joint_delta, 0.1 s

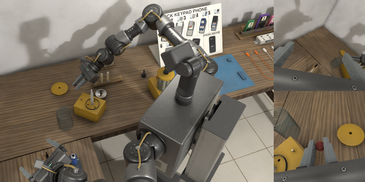R joints 98 27 -122 99 -9 -2 -85, 611 -25 104, 33 71 -62, 91 -42 0, 18. L joints 81 125 -37 143 -47 13 -41, 334 471 413, 90 -16 -40, -8 -97 21, 110. Torso joints 673. Base. Camera -173 770 1405, 31 -56 -77, -84 -55 7

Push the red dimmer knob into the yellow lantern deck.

R514491514574484464511489 L500500501500500500500500 B500500500
